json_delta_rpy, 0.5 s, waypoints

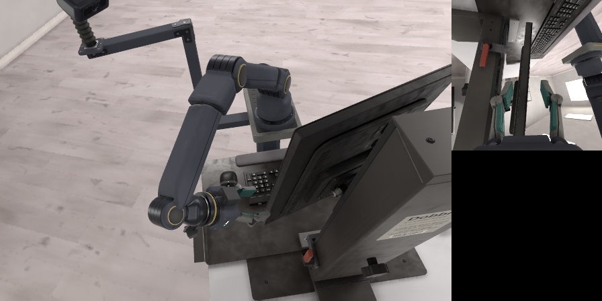R 494 -115 349, -36 70 -61, -93 -32 17, 52. Camera 881 -149 959, -67 -2 -74, 9 99 -11

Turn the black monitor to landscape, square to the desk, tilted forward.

{"arm": {"position": {"x": -13.4, "y": 42.6, "z": -32.2}, "rotation": {"roll": 4.8, "pitch": 7.6, "yaw": -8.4}}}
